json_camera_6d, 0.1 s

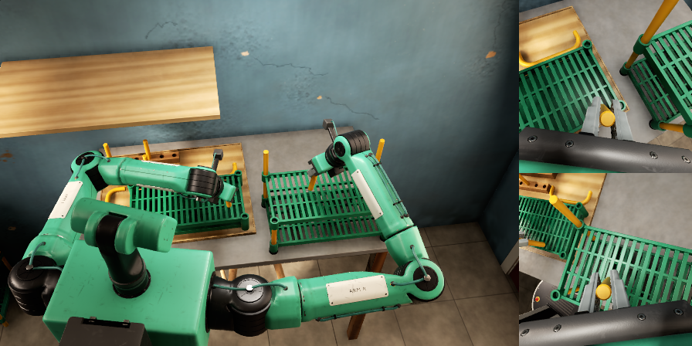R 162 -6 1458, -37 31 88, 82 -34 46, 15. L -98 57 1509, 26 15 95, 88 36 -30, 15. Base. Camera 1363, 0 -66 -75
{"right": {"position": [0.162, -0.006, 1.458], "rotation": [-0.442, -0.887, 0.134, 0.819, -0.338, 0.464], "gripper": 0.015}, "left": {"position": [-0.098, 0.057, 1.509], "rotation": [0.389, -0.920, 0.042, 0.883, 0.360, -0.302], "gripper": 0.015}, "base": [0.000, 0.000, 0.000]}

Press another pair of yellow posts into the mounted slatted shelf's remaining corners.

{"right": {"position": [0.215, 0.003, 1.454], "rotation": [-0.443, -0.883, 0.152, 0.832, -0.342, 0.437], "gripper": 0.000}, "left": {"position": [-0.063, 0.066, 1.488], "rotation": [0.419, -0.905, 0.070, 0.862, 0.373, -0.344], "gripper": 0.000}, "base": [0.000, 0.000, 0.000]}
